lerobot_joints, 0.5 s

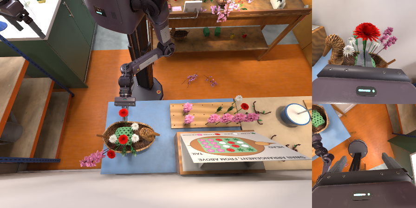R joints -17 146 48 112 -79 54 151, 401 -192 536, 0 -1 -100, 0 -100 1, 110. L joints -12 13 -29 108 54 -21 8, 529 239 211, 89 37 -28, 41 -91 11, 2. Torso joints 921. Base. Camera 659 493 960, -34 -16 -92, -39 92 -2
{"right_j1.pos": -17.4, "right_j2.pos": 146.2, "right_j3.pos": 48.3, "right_j4.pos": 112.1, "right_j5.pos": -78.9, "right_j6.pos": 53.7, "right_j7.pos": 151.2, "right_grip.pos": 100, "left_j1.pos": -11.5, "left_j2.pos": 12.9, "left_j3.pos": -29.3, "left_j4.pos": 108.3, "left_j5.pos": 53.5, "left_j6.pos": -21.3, "left_j7.pos": 8.3, "left_grip.pos": 2, "t1.pos": 920.6, "forward.pos": 0.0, "left.pos": 0.0, "turn_left.pos": 0.0}

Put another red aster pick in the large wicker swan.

{"right_j1.pos": -17.4, "right_j2.pos": 146.2, "right_j3.pos": 48.3, "right_j4.pos": 112.2, "right_j5.pos": -78.8, "right_j6.pos": 53.6, "right_j7.pos": 151.3, "right_grip.pos": 100, "left_j1.pos": -7.0, "left_j2.pos": 13.3, "left_j3.pos": -27.6, "left_j4.pos": 102.7, "left_j5.pos": 50.1, "left_j6.pos": -22.5, "left_j7.pos": 12.0, "left_grip.pos": 0, "t1.pos": 921.1, "forward.pos": 0.1, "left.pos": -0.1, "turn_left.pos": 0.0}
